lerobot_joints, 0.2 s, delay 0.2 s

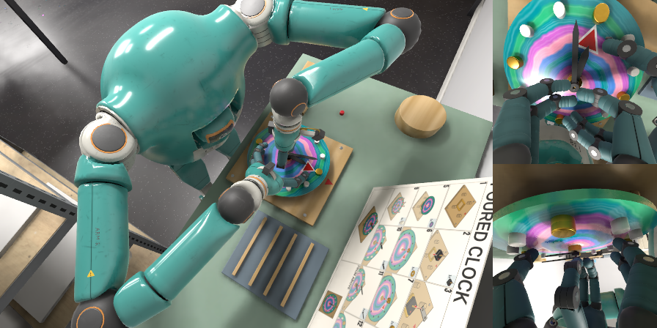R joints 93 66 -67 134 -82 37 77, 336 37 909, -13 79 -60, -99 -12 7, 112, tips 0 -65 145, 12 64 147, -12 64 146. L joints 112 51 -64 133 -80 94 44, 327 59 912, 0 0 -100, 44 -90 0, 2, tips 0 11 130, 12 -13 132, -12 -4 129. Torso joints 386. Base. Camera 531 -219 1594, -35 25 -90, 74 67 -10
{"right_j1.pos": 93.4, "right_j2.pos": 66.0, "right_j3.pos": -67.2, "right_j4.pos": 134.0, "right_j5.pos": -82.1, "right_j6.pos": 37.1, "right_j7.pos": 77.3, "right_grip.pos": 89, "right_thumb_x.pos": 0.0, "right_thumb_y.pos": -65.3, "right_thumb_z.pos": 145.3, "right_index_x.pos": 11.5, "right_index_y.pos": 64.1, "right_index_z.pos": 146.9, "right_middle_x.pos": -11.5, "right_middle_y.pos": 63.5, "right_middle_z.pos": 146.4, "left_j1.pos": 112.3, "left_j2.pos": 51.2, "left_j3.pos": -64.5, "left_j4.pos": 132.7, "left_j5.pos": -79.7, "left_j6.pos": 94.2, "left_j7.pos": 43.6, "left_grip.pos": 2, "left_thumb_x.pos": 0.0, "left_thumb_y.pos": 10.9, "left_thumb_z.pos": 129.5, "left_index_x.pos": 11.5, "left_index_y.pos": -13.3, "left_index_z.pos": 131.6, "left_middle_x.pos": -11.5, "left_middle_y.pos": -3.8, "left_middle_z.pos": 128.8, "t1.pos": 386.1, "forward.pos": 0.0, "left.pos": 0.0, "turn_left.pos": 0.0}

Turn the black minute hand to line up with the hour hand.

{"right_j1.pos": 93.2, "right_j2.pos": 65.8, "right_j3.pos": -67.5, "right_j4.pos": 133.8, "right_j5.pos": -82.2, "right_j6.pos": 37.1, "right_j7.pos": 77.4, "right_grip.pos": 89, "right_thumb_x.pos": 0.0, "right_thumb_y.pos": -66.1, "right_thumb_z.pos": 145.1, "right_index_x.pos": 11.5, "right_index_y.pos": 63.9, "right_index_z.pos": 147.1, "right_middle_x.pos": -11.5, "right_middle_y.pos": 63.9, "right_middle_z.pos": 146.2, "left_j1.pos": 111.3, "left_j2.pos": 51.4, "left_j3.pos": -63.9, "left_j4.pos": 133.0, "left_j5.pos": -79.9, "left_j6.pos": 94.4, "left_j7.pos": 32.0, "left_grip.pos": 0, "left_thumb_x.pos": 0.0, "left_thumb_y.pos": 4.3, "left_thumb_z.pos": 126.0, "left_index_x.pos": 11.5, "left_index_y.pos": -4.8, "left_index_z.pos": 127.1, "left_middle_x.pos": -11.5, "left_middle_y.pos": -2.6, "left_middle_z.pos": 128.3, "t1.pos": 386.6, "forward.pos": -0.1, "left.pos": 0.0, "turn_left.pos": 0.0}
